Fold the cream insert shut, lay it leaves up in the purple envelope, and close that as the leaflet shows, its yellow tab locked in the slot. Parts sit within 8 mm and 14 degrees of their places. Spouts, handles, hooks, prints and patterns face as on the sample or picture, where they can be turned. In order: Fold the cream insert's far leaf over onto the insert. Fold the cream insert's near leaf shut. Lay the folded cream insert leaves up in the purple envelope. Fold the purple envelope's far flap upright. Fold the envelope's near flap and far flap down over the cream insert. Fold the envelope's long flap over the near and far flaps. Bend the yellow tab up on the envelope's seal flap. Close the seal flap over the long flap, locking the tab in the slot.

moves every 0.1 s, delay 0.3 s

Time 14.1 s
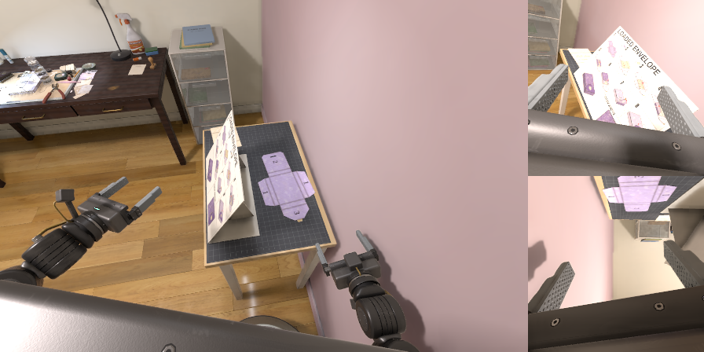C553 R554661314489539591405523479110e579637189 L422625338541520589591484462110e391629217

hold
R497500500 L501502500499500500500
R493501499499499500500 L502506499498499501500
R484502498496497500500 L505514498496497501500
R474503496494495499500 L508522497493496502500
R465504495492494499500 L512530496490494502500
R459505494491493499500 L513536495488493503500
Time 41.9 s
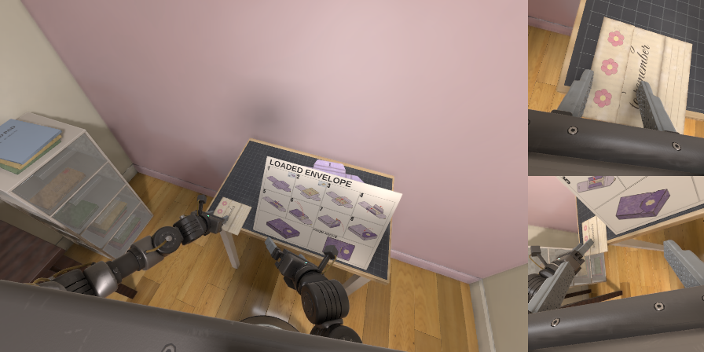C552 R515666310472564572579558479110e571644209 L458706359525575561593498464054e397634273

hold
L499522501
hold
hold
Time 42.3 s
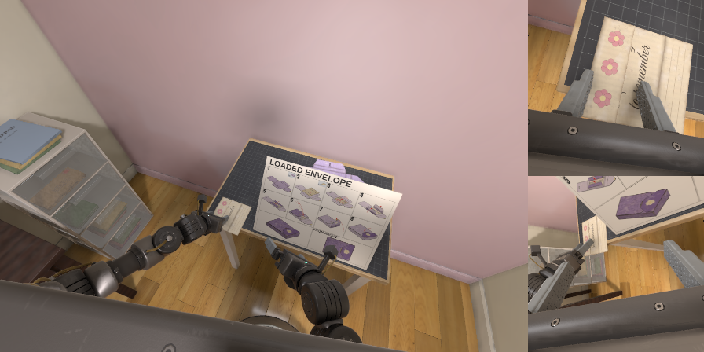C552 R515666310472564572579558479110e571644209 L458707359524576561594498465054e398634273

L499515501495500499500
L499508501496501500500
L500501501497501501500
L500494501498501501500
L500489501e498498500
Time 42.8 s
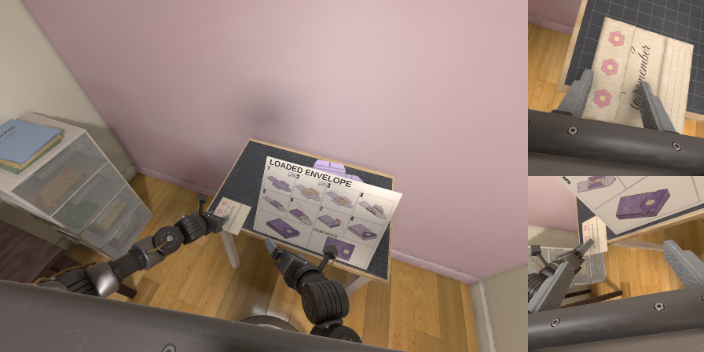C552 R515666310472564572579558479110e571644209 L458706359523576561594499466054e398634273

L500487500
L501492499
hold
hold
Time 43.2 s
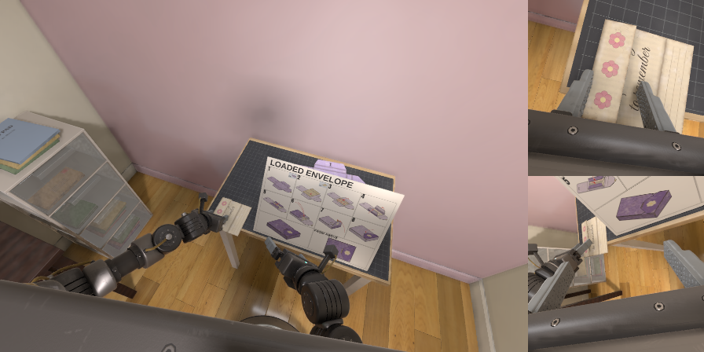C553 R516666309472564571579558479110e572644207 L458704357522578559594500465054e397633271

hold
hold
L502498498501505499500
L503496496501510497515
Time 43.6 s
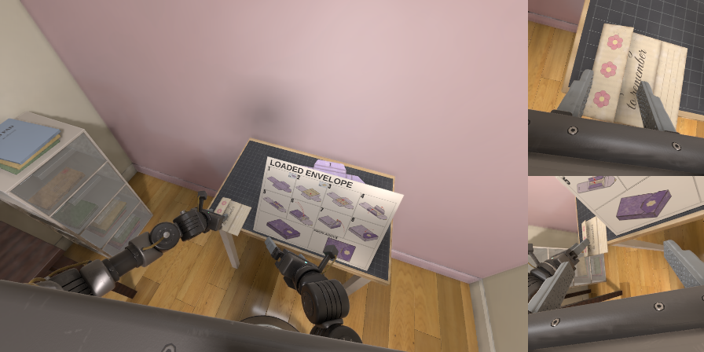C553 R516666309472564571579558479110e571644207 L458702357522578559594500465054e397633271

L505495492501514496500
L506495489501515496532
L509496486501515496500
L509498486501515496529
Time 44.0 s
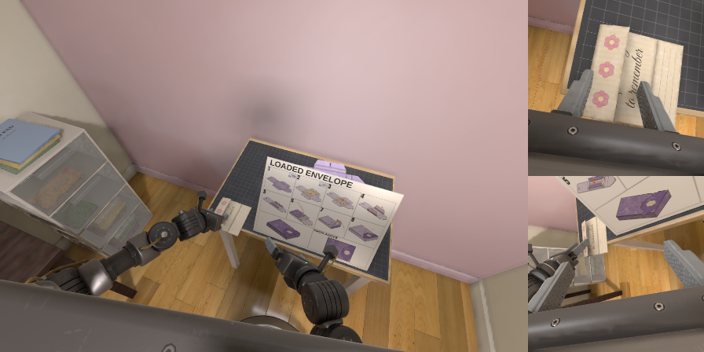C553 R516666309472564571579558479110e571644207 L459702357527577558591498459054e395632272

L511499485501515495500
L510500486501516495500
L508502487501516495500
L505504490502516496500
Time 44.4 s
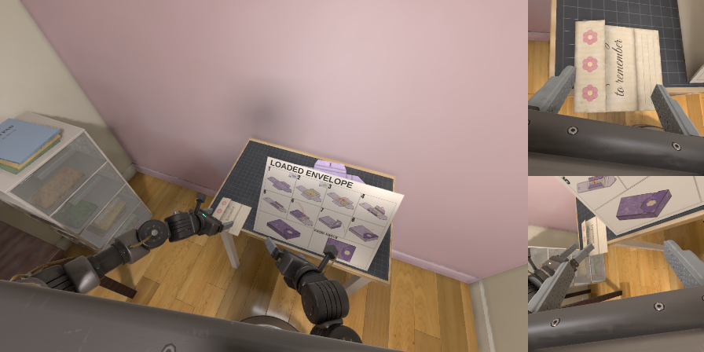C553 R516666309472564571579558479110e572644207 L462700352542574552581494442100e390629272

L504508494501512497500
L502511498501507498500
L501514499500502499500
L500515499
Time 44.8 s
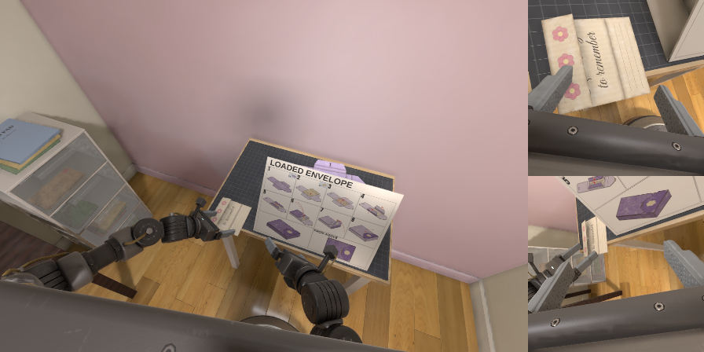C553 R516666309472564571579558479110e572644207 L465700347557570542566491426100e387626274

L500514500
L499514499500500500500
L499516497503501501500
L498517495506502501500
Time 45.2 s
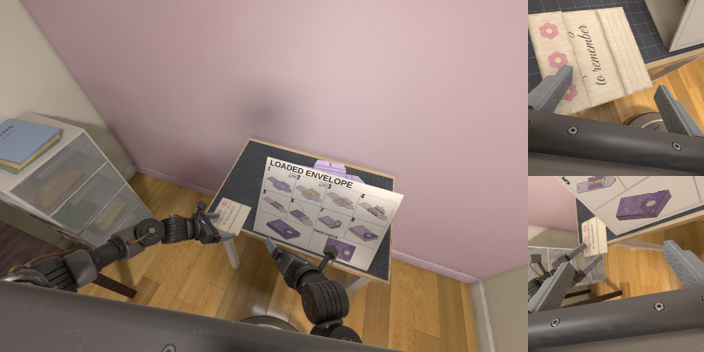C553 R516666309472564571579558479110e572644207 L466705346561569540562490422100e389627276

L499518494508502501500
L499519494510502502500
L500519494510502503500
L499519495509501504500
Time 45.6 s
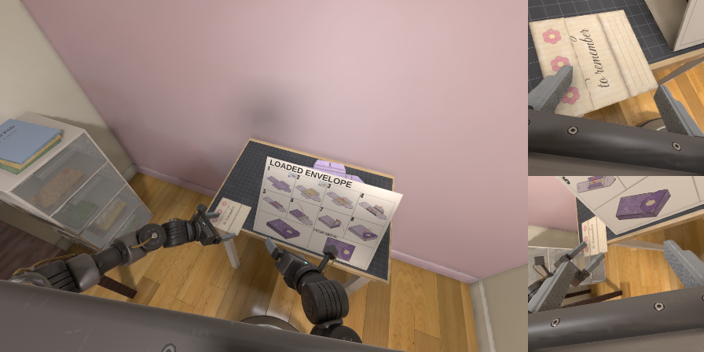C552 R515666310472564572579558479110e571644208 L465706348561566545561497421100e389629274

L499518496506500504500
L500517497503499503494e507505500
L500515499499497502500e507503503
L501514501496493501492e508504503
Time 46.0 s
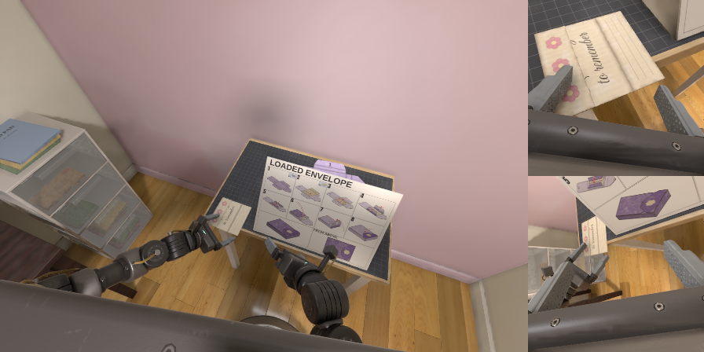C552 R516666310472564572579558479110e571644208 L465709347560556557558519421100e391632269

L502513502495491501500e510504502
L502513502494490500493e508504504
L500511502490494496500
L499510500486498492493
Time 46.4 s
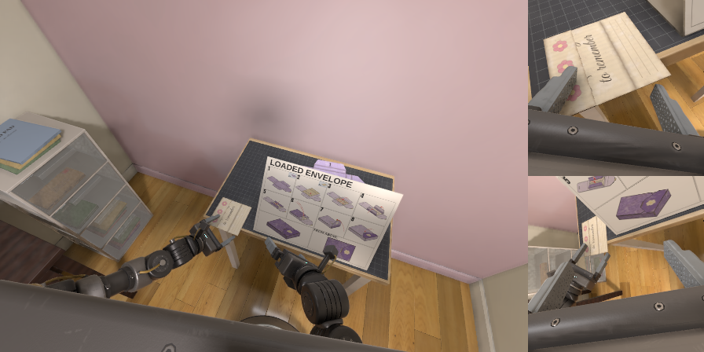C552 R516666310472564572579558479110e572644208 L465710348555552566561529426091e394633267

L497508501483502490500
L497508500481504489495
L496508501480504490500
L496508500479505491496
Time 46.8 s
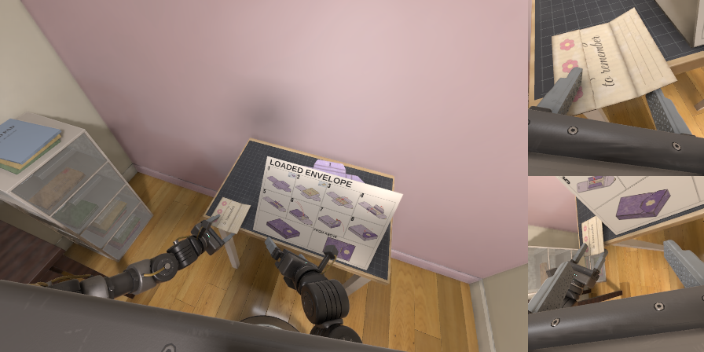C552 R515666310472564572579558479110e571644209 L465709350550553569568525431078e394633269

L495508499478505494500
L495509499477506495495
L494509499477505496500
L494509500478505497488
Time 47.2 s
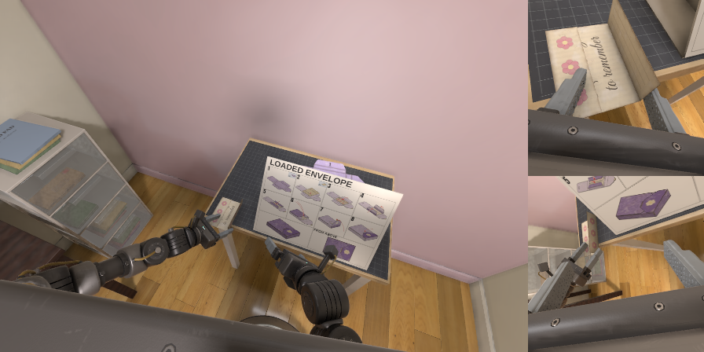C552 R515666310472564572579558479110e571644208 L464706351560557556566504425069e389629274

L494511501479502500500
L494512504482498503494
L495514503487492506500
L496515503492487507500
